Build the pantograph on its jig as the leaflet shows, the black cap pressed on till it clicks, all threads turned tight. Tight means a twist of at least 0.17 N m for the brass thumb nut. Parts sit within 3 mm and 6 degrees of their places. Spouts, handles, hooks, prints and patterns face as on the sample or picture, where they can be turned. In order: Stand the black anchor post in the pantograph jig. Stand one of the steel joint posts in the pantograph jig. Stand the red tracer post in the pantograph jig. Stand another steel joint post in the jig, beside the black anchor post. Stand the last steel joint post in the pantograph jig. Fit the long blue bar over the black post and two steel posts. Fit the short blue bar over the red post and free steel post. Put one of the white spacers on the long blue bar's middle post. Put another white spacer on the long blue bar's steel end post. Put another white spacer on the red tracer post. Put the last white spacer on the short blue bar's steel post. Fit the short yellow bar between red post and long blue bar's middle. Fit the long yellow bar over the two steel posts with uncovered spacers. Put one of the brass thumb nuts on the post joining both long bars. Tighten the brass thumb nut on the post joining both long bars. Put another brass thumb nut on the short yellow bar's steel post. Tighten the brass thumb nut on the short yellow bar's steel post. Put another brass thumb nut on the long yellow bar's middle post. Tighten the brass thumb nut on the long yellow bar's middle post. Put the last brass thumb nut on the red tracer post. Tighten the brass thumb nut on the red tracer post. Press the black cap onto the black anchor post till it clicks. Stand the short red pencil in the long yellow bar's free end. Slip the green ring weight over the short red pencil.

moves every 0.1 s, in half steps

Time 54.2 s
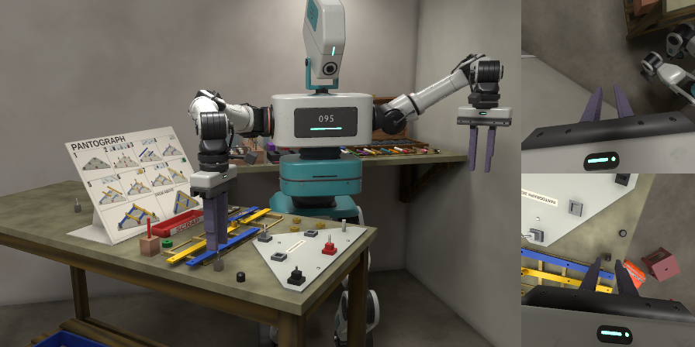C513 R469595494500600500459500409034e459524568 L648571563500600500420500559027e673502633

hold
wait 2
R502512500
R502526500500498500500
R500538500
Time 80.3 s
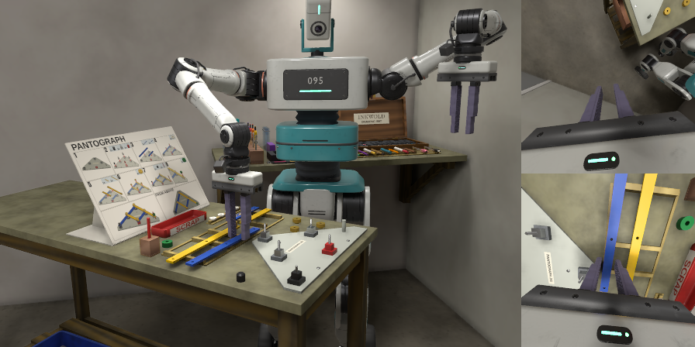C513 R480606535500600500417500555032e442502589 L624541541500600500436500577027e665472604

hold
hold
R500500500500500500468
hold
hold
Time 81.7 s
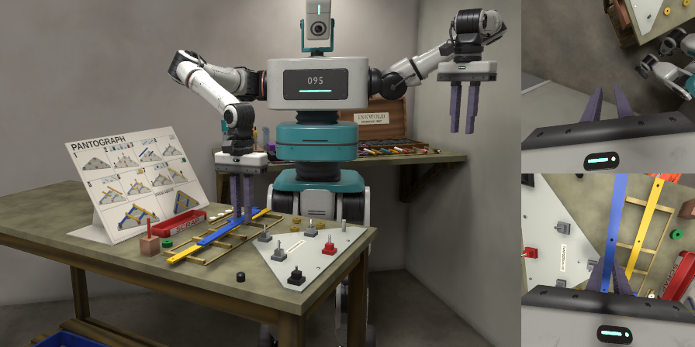C513 R484592531500600499409501540020e444496589 L624541541500600500436500577027e665472604

R560480451500434500500
R560496449500432500500
R557510456500436500500
R549518462498446500500
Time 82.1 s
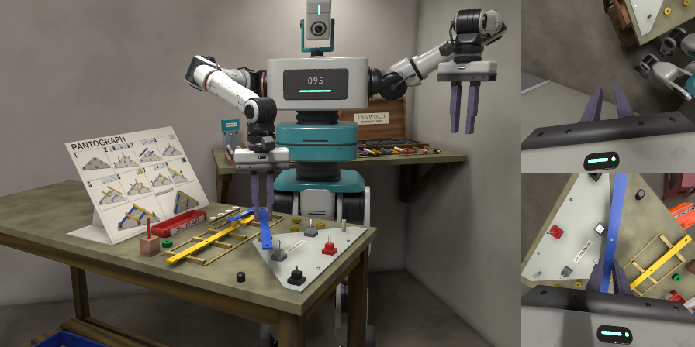C513 R497590521500600501400500492020e458501581 L624541541500600500436500577027e665471604

R530524476498466500500
R511528489498486500500
R502520496
hold
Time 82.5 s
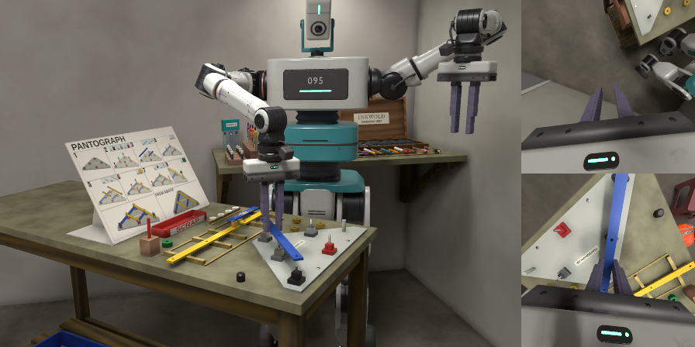C513 R501595518500600500403500476020e463506579 L624541541500600500436500577027e665472604

hold
hold
R498500500
hold
hold
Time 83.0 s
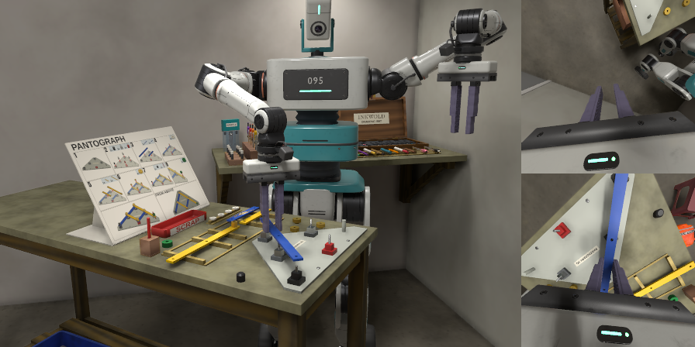C513 R501595518500600500403500477020e463506579 L624541541500600500436500577027e665472604

hold
R500502500
R500506500
R500510500
R500510500
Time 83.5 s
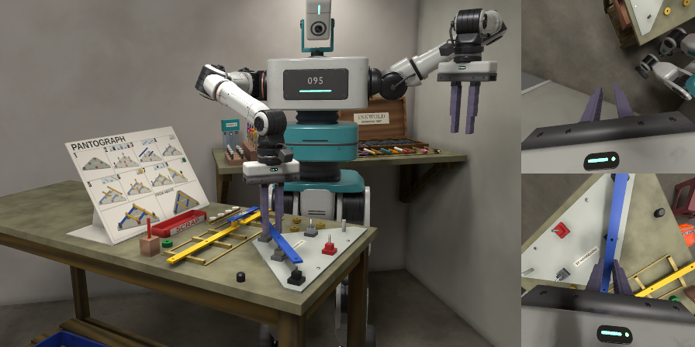C513 R501597518500600500403500477020e463507579 L624541541500600500436500577027e665472604

R500510500
R500510500
R500510500
R500508500
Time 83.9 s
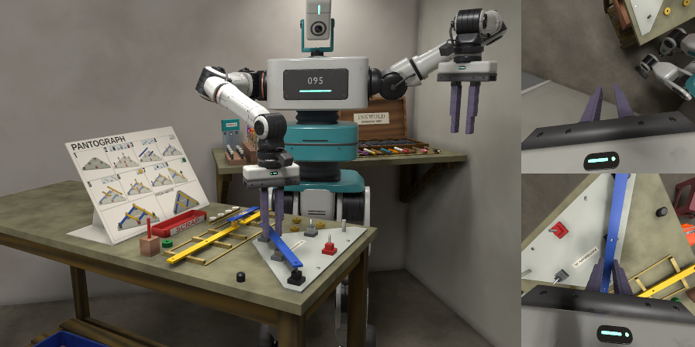C513 R501599518500600500403500477020e463508578 L624541541500600500436500577027e665472604

R500510500
R500510500
R500510500
R498510500
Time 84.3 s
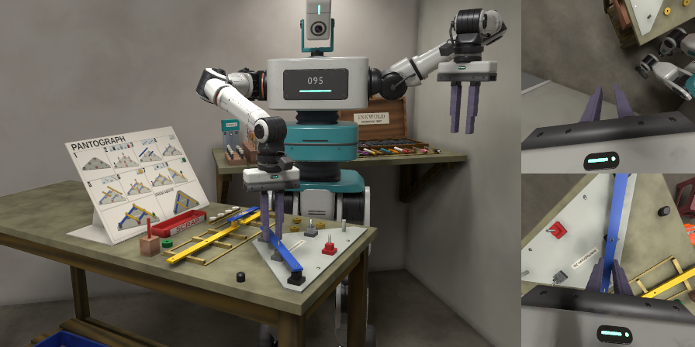C513 R501601518500600500403500477020e463509578 L624541541500600500436500577027e665472604

R498510500
R500508500
R500506500
R500504500
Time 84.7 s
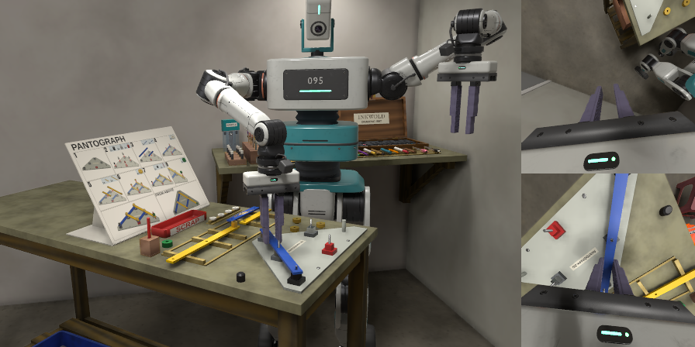C513 R501603518500600500403500477020e464510578 L624541541500600500436500577027e665472604

hold
hold
R500502500500500500511
hold
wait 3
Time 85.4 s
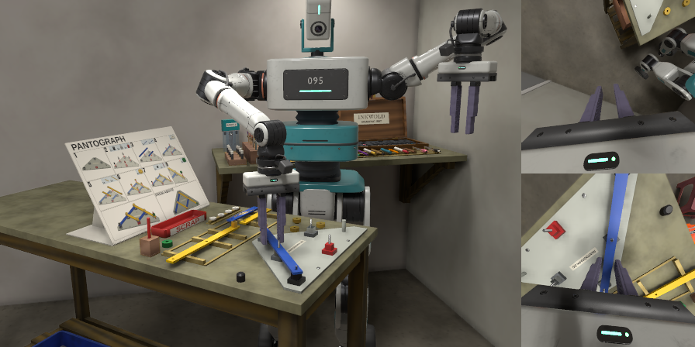C513 R501603518500600500403500477031e464510578 L624541541500600500436500577027e665472604

hold
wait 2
R500482500
R496460500e494470502
R483436507500498500500
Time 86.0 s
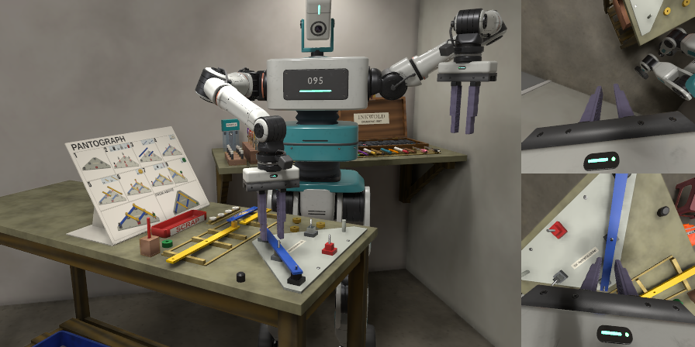C513 R501599518500600500403500477031e463507579 L624541541500600500436500577027e665472604

R465422517500496500500
R444420524500492500500
R428428534502490500500
R417440538502490500500
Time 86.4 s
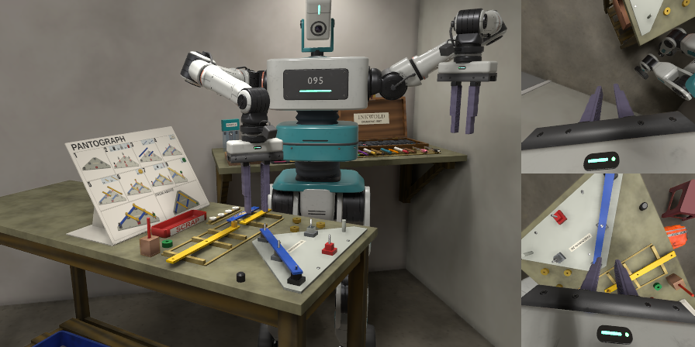C513 R489582523500600499404500471031e450496585 L624541541500600500436500577027e665472604

R411448541502488500500
R409452541502488500500
R409452541502488500500
R409454541502488500500e442480561
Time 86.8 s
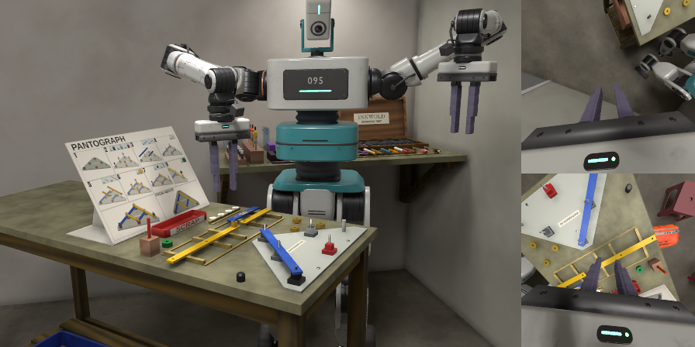C513 R470571532501600500407501463031e434491598 L624541541500600500436500577027e665472604

R409454541500488500500e449480562
R409454543500488502500
R409452541502488502500
R409452541502488500500
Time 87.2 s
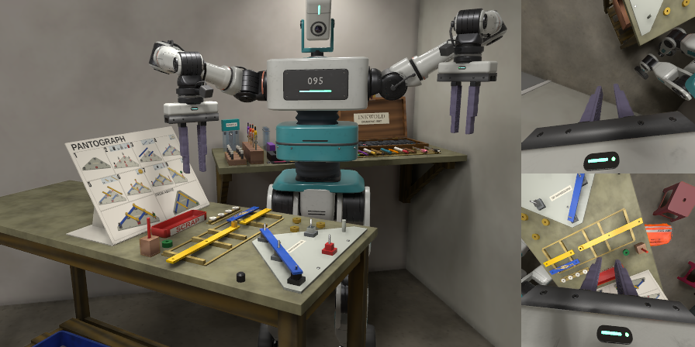C513 R452562540500600499410500455031e423488612 L624541541500600500436500577027e665472604

R409454541502490500500
R409454541500490502500
R409452541500488502500
R409454541502488500500e482496548
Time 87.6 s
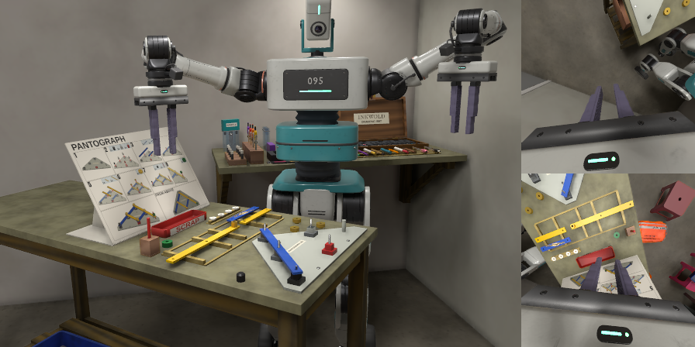C513 R430550550501600499415500447031e416489625 L624541541500600500436500577027e665472604

R407456543502488500500
R409458545500488502500
R409462549500488502500
R410468555502490502500
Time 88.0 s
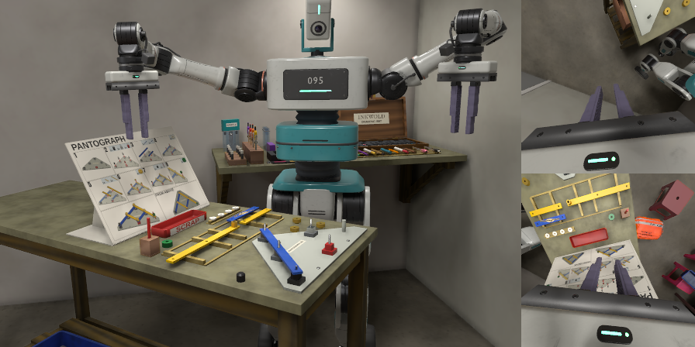C513 R410541560501600499421500439031e413489634 L624541541500600500436500577027e665471604

R410474559502490502500
R413482565500490502500
R415486569500492500500
R417492572502492500500
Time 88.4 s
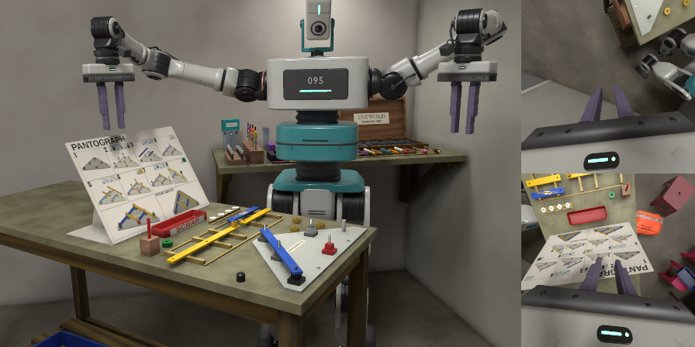C513 R390537575501600499425500434031e410493643 L624541541500600500436500577027e665472604

R419498574502492502500e493514537
R422504578500492502500e493516541
R426510580500492502500
R432520583502492502500
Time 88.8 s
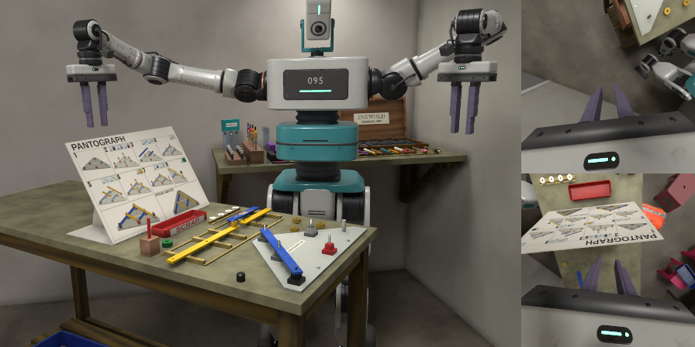C513 R373537592501600499429500429031e409497652 L624541541500600500436500577027e665472604

R438530587502492502500
R449542588500492502500
R458550587500492500503
R470560586502492500500
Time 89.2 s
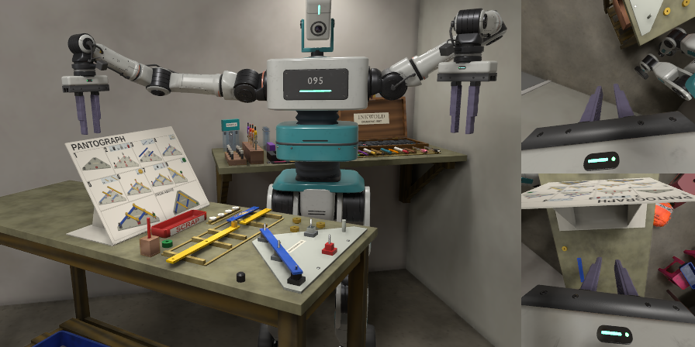C513 R362546611501600499434500425031e408508662 L624541541500600500436500577027e665472604

R478566584502490502504
R484570581500490502500
R488572583500492500500e518552557
R488574583502492500500e523534560
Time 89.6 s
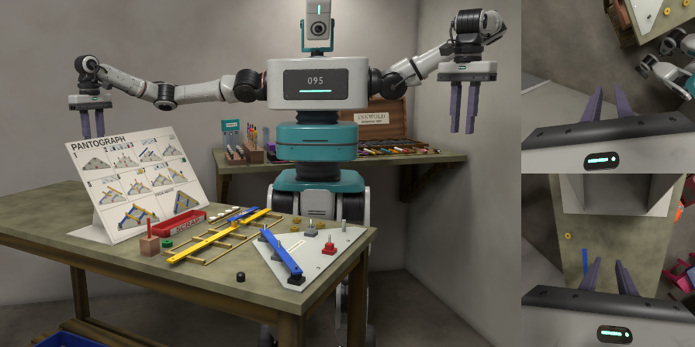C513 R358561629501600499439500421035e411521675 L624541541500600500436500577027e665472604

R488574583502492500500e525518562
R488572581500492500500e527508562
R488572581500492500504
R488578577500492500500
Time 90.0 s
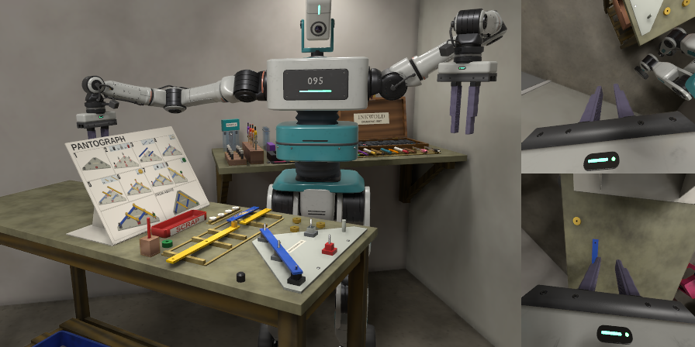C513 R356577647501600500444500417035e417525688 L624541541500600500436500577027e665472604

R489584567500494502500
R492588555500494502500e518524523
R495586540e513526511
R498570520500498500500e508520503
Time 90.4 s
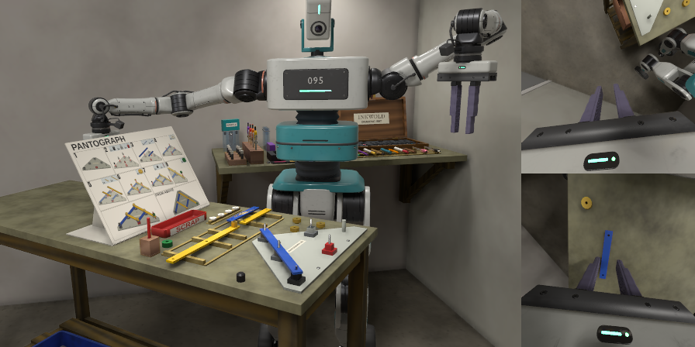C513 R354596660500600500448500415039e421529693 L624541541500600500436500577027e665471604

R499550508
R500524502
R500506500
hold
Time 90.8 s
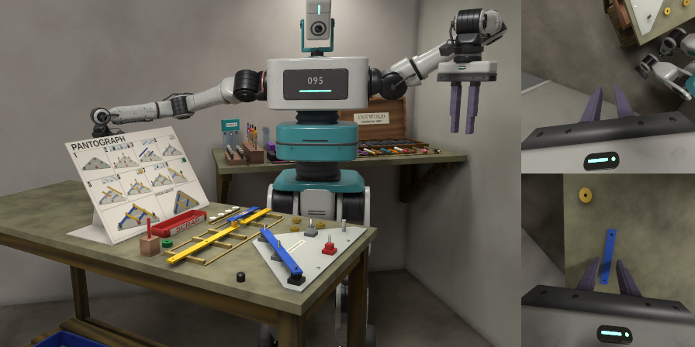C513 R354603661500600500448500414039e421531693 L624541541500600500436500577027e665472604

hold
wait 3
R500514500
R502526502
R502532502
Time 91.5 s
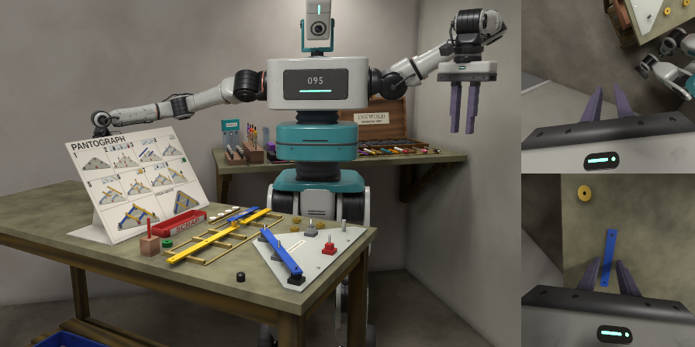C513 R354606661500600500448500414039e422531693 L624541541500600500436500577027e665472604

R502528500
R500516498
hold
hold
R500500500500500502461
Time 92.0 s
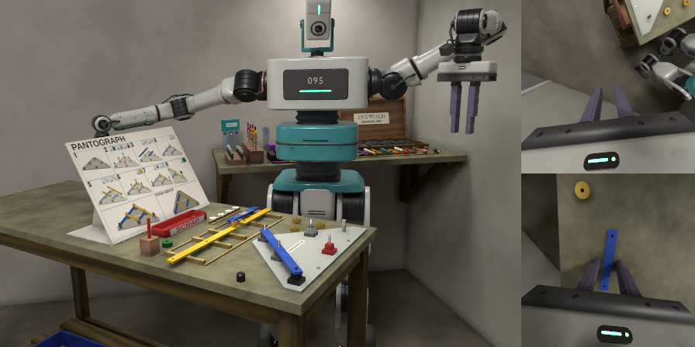C513 R354609661500600500448500414039e421532692 L624541541500600500436500577027e665471604

hold
hold
hold
hold
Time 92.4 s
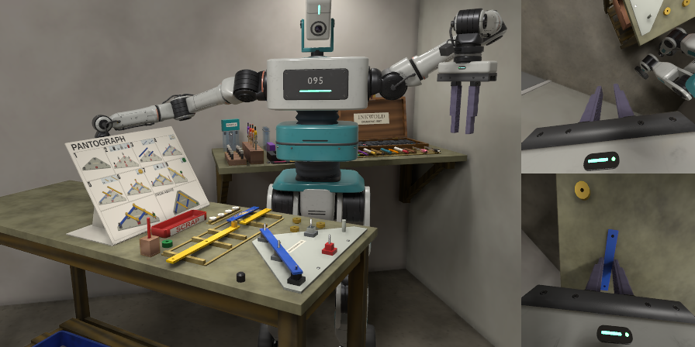C513 R354610661499600500448500414020e422532693 L624541541500600500436500577027e665472604

hold
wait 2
R500482500
R500460498e498494502
R499434488e492488497
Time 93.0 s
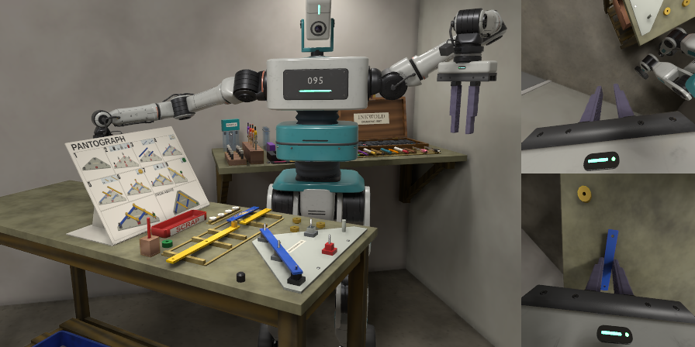C513 R354604660500600500448500414020e422531693 L624541541500600500436500577027e665471604

R498414476502502498500e489478491
R497406458502506498500e480470479
R496408442500506500500e476472470
R495414432500506500500e473472460
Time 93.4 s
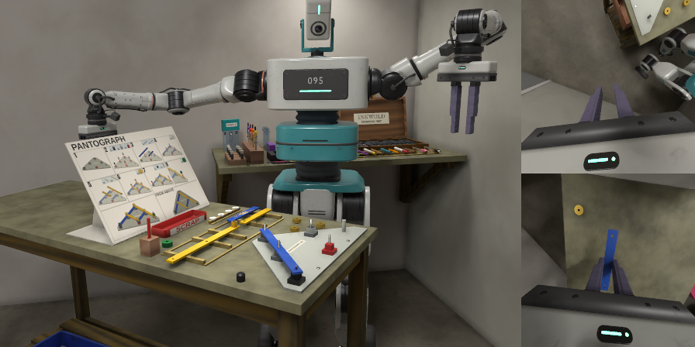C513 R353583650500600500445500416020e418526689 L624541541500600500436500577027e665472604

R494418426500508500500e470470450
R496420424500508500500
R496420422500508500500
R494422422500508500500
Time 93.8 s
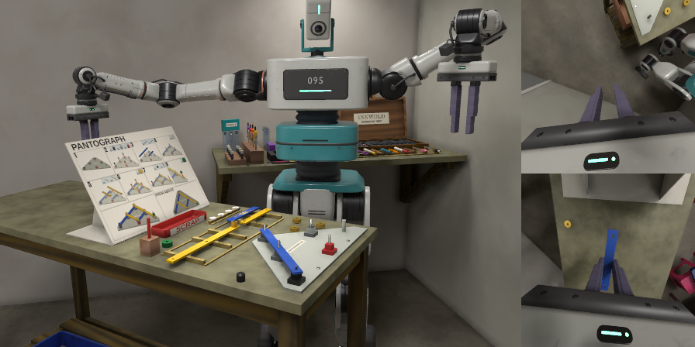C513 R352566634500600500440500420020e412518678 L624541541500600500436500577027e665471604

R494422422500508500500
R494422420500508500500
R496422420500508500500
R504426419500508500500
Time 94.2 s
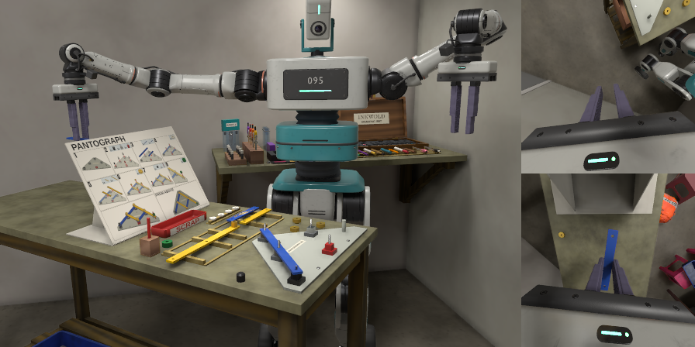C513 R351549616501600500435500424020e408507661 L624541541500600500436500577027e665471604

R514430417500508502500
R528440416502508502500
R542450415500508500500
R558464417500508500500e507476465
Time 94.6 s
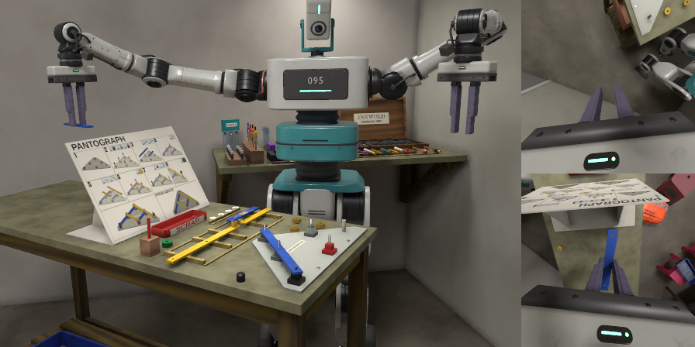C513 R358536598500600500430500428020e409499646 L624541541500600500436500577027e665471604

R570474420500506500500
R581486426500506500500
R587496429498506498500
R589500433498504498500
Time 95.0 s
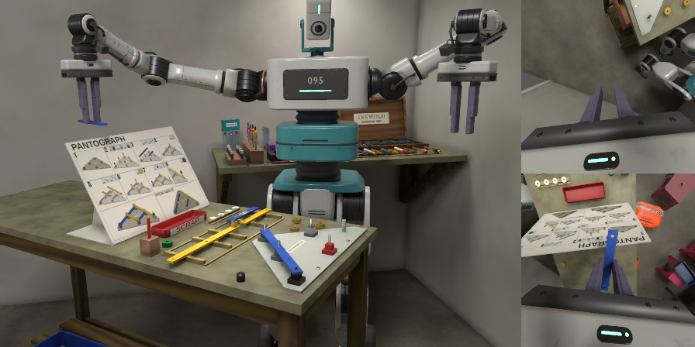C513 R376534581499600501427500431020e410497641 L624541541500600500436500577027e665471604

R589498435500504498500
R591500435500506498500
R591502435500506498500
R592506439498506498500e510488467
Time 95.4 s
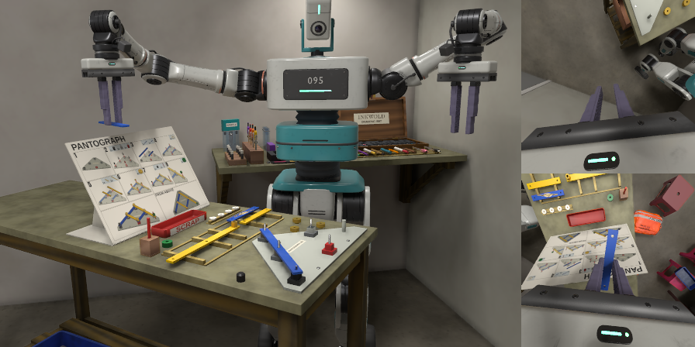C513 R396534567500600501425500434020e411496635 L624541541500600500436500577027e665471604

R594510441498506498500
R596514447500508500500
R599518452500508500500
R599524458500508498500
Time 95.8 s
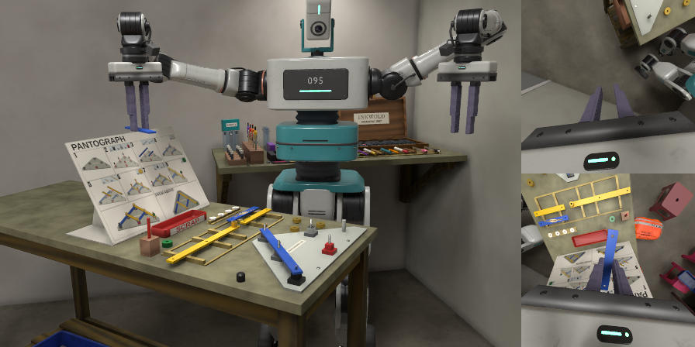C513 R417537556499600501421500439020e414495627 L624541541500600500436500577027e665471604

R600528464498510498500
R602532470498510498500e514496469
R602536474500510498500
R600536474500512498500
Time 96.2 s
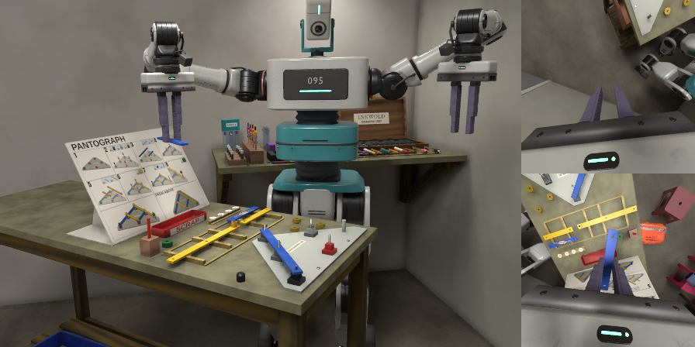C513 R440545549500600501416500445020e417494620 L624541541500600500436500577027e665471604

R600538476500512498500
R600538476500510500500
R602538476500510500500
R602538474500512498500
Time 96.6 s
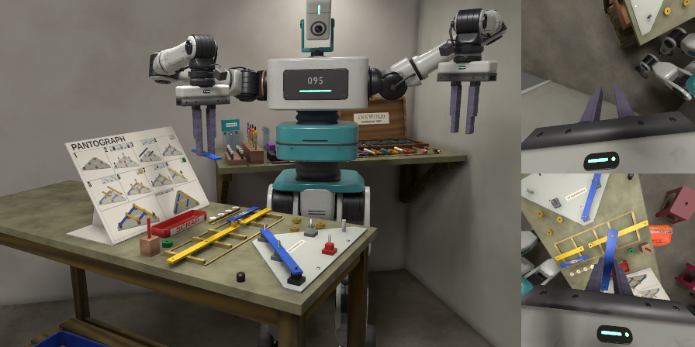C513 R462553544500600501412500452020e423495609 L624541541500600500436500577027e665471604

R600538474498512498500
R600538476498510500500e548500446
R602538476500510500500
R602536476500510498500
